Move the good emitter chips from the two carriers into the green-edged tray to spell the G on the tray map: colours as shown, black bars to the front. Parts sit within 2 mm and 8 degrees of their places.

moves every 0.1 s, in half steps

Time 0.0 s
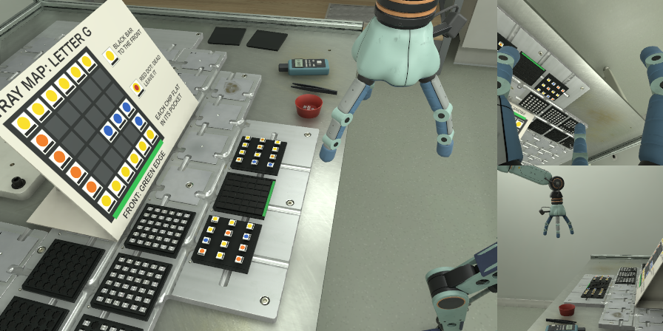C544 R539587352500600500501500400142t500418647i571541647m429541647e620498368

hold
B505502500
B516508500
B529515500
B538520500
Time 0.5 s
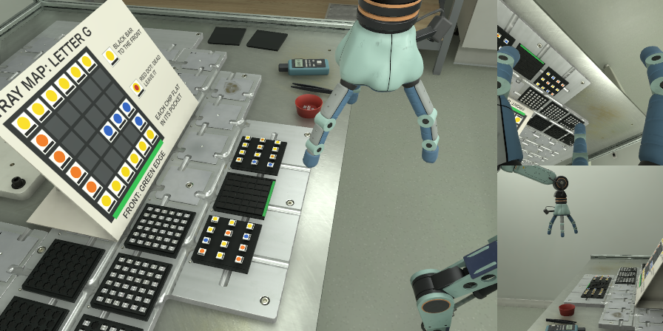C544 R534586349500600499501499400142t500418647i571541647m429541647e614498365

B539520500
B530515500
B514507500
hold
hold
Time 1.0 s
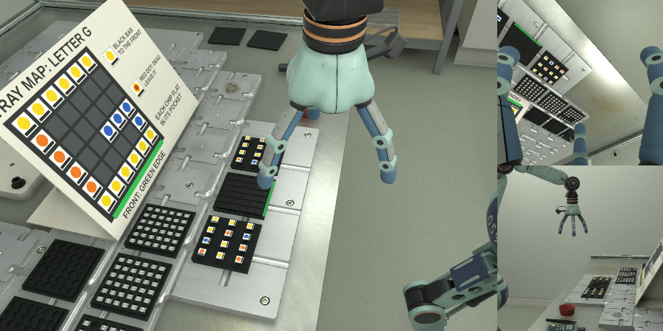C544 R520587342501600500501500400142t500418647i571541647m429541647e601498358

hold
hold
hold
hold
hold
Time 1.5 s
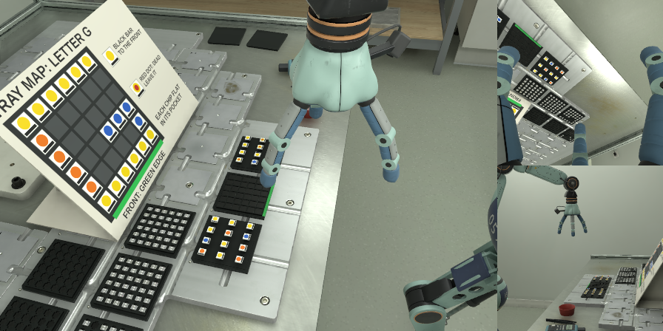C544 R521587342500600500501500400142t500418647i571541647m429541647e602498358

hold
hold
hold
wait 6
R497500503500502500500t500509500i492495500m508495500
R492502510500506500500t500512500i490494500m510494500
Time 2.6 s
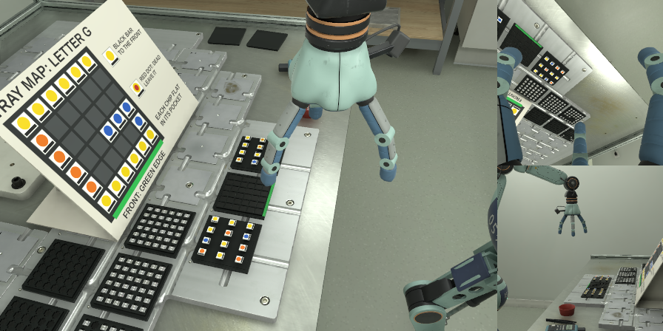C544 R520587342500600500500500400142t500420647i569540647m431540647e602498358

R485504520500512500500t500511500i491495500m509495500
R480506529500516500500t500508499i491495499m509495499
R472508539500522500500t500506500i491495500m509495500
R464510547500526500500t500505500i491495500m509495500
R459512554501530502500t500506500i490494500m510494500
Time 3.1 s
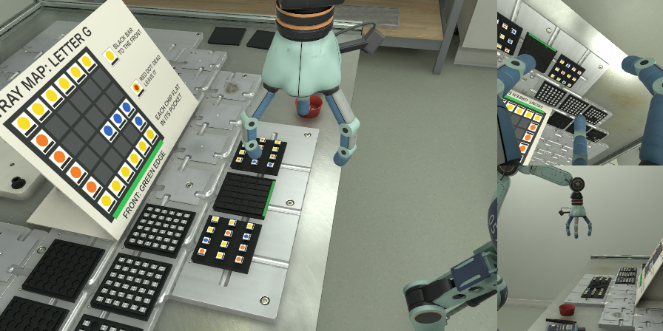C544 R512589353501600499480499402106t500436647i552530647m448530647e596501360

R456512557501534502500t500507500
R455512560501534502500t500508500i496498500m504498500
R455514560500534500500t500508500i498499500m502499500
R456514562502534499500t500500501i494497500m506497500
R455514560503534501500t500509500i481489497m519489497
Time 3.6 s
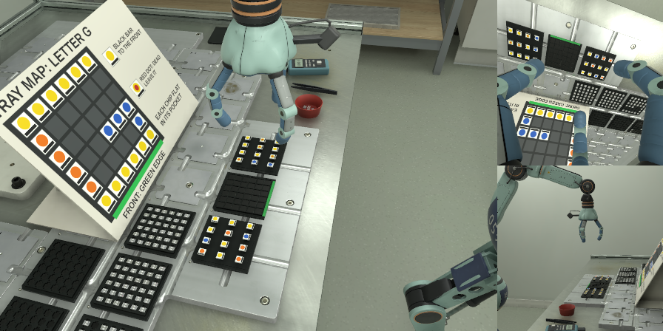C544 R500593369501600500449500414087t500445647i543525647m457525647e584506364

R458512557501532502500t500502500i500500499m500500499
R462510552501530502500t500502499i501500500m499500500
R469508543501524502500i510506501m490506501
R475508531501518502500
R484506523501512502500
